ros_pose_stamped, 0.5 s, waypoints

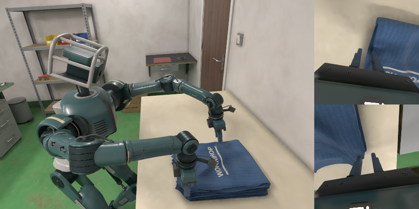R 551 -169 872, 1 0 -100, 40 -92 1, 28. L 639 181 876, 17 8 -98, 38 -92 -1, 28. Base. Camera 654 -660 1467, -33 83 -44, 94 35 -6
right_pose: {position: {x: 0.5509, y: -0.1689, z: 0.8719}, orientation: {x: 0.979, y: 0.202, z: 0.003, w: 0.002}}
right_gripper: {position: 0.0284}
left_pose: {position: {x: 0.6391, y: 0.1812, z: 0.8760}, orientation: {x: -0.977, y: -0.194, z: -0.090, w: 0.022}}
left_gripper: {position: 0.0281}
base: {forward: 0.0000, left: 0.0000, turn_left: 0.000}

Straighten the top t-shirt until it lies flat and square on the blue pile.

right_pose: {position: {x: 0.5497, y: -0.1718, z: 0.8859}, orientation: {x: 0.979, y: 0.202, z: 0.010, w: 0.002}}
right_gripper: {position: 0.0314}
left_pose: {position: {x: 0.6357, y: 0.1834, z: 0.8909}, orientation: {x: -0.977, y: -0.194, z: -0.089, w: 0.022}}
left_gripper: {position: 0.0311}
base: {forward: -0.0001, left: 0.0003, turn_left: 0.000}
